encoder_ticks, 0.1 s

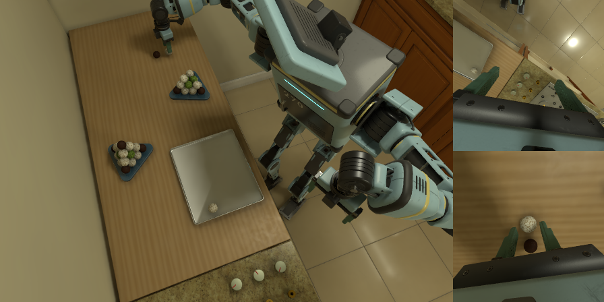R joints 116 113 -104 84 88 -82 -14, 199 -741 48, 0 -1 -100, 25 97 -1, 44. L joints 141 60 -88 114 117 -109 59, 380 293 325, 0 0 -100, 0 100 0, 110. Torso joints 460. Base. Camera 772 315 1151, -32 -35 -88, -74 68 -1
3364,3328,870,3005,3051,1119,1893,44,3647,2727,1051,3342,3380,804,2721,110,460,0,0,2048

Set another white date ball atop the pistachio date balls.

3360,3322,838,3000,3058,1154,1890,42,3647,2728,1051,3343,3380,804,2721,110,460,0,0,2048
